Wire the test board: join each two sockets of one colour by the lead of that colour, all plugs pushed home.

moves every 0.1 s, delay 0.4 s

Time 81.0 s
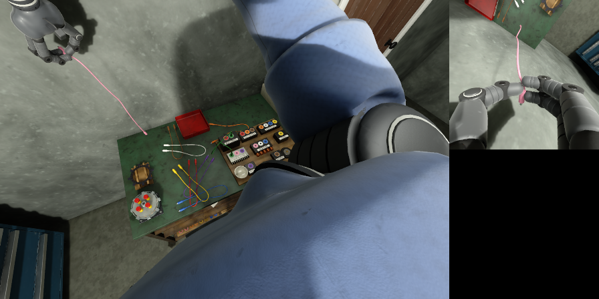C558 R366584396472591530438506422000t500487659i515505659m485510660e494505396 E461558

Rt500508495i500496498m500492497
Rt500507496i500497499m500494498
Ri500497498
Rm500493497
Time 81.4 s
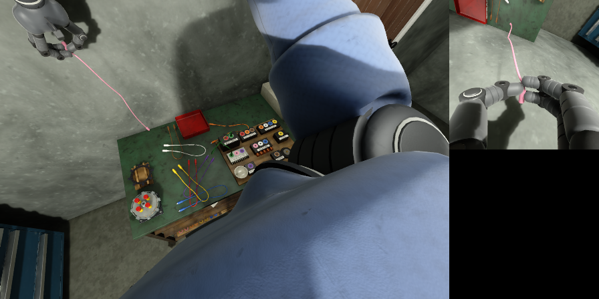C558 R368583398469589532426499433000t500487659i515505659m485510660e499498395 E461558

R500498497
hold
hold
hold
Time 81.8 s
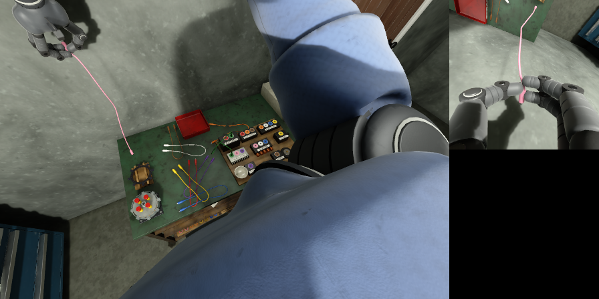C558 R368583398469589532426499432000t500487660i515506660m485510660e499498395 E461558

hold
hold
R507497503499510506500e512493501
R515497509497520512500e524492504
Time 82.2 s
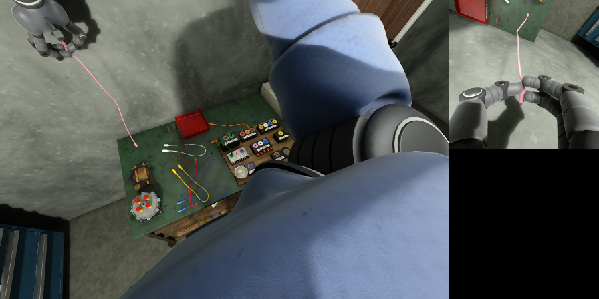C558 R368583398469589532426499432000t500487660i515506660m485510660e499497395 E461558

R525497512496523514500t500508495i500496497e533502511
R531499514496522515500t500509494i500495496m500492496
R536500517495521515500t500510494i500494496m500491496
R540501517495521515500t500511493i500493496m500490495
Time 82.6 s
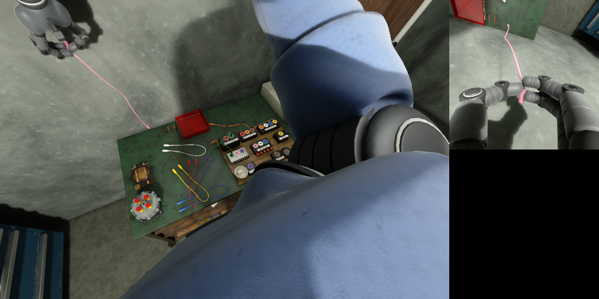C558 R370583400467588535420493441000t500487660i515506660m485510660e501496395 E461558

R542501516495521516500t500513492i500492496m500489495e552517514
R544501514494521516500t500514491i500491495m500488494e554517511
R547501515494520516500e559521510
R550502517494518516500e564530509
